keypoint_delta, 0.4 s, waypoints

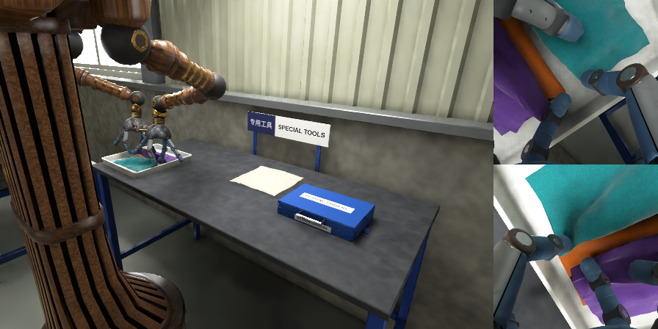R -459 535 1471, -9 97 -23, 36 24 90, 24, tips 0 -22 179, 146 0 157, 0 22 178, -146 0 157. L -621 529 1596, -12 97 -22, -44 -25 -86, 25, tips 0 22 179, 146 0 158, 0 -22 179, -146 0 157. Base. Camera 579, 0 36 93, 100 -1 0

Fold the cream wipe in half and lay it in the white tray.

R509439504t500500500i500500500m500500500r500500500 L502439509502500505498498497t500500500i500500501m500499499r499500500 B500500500
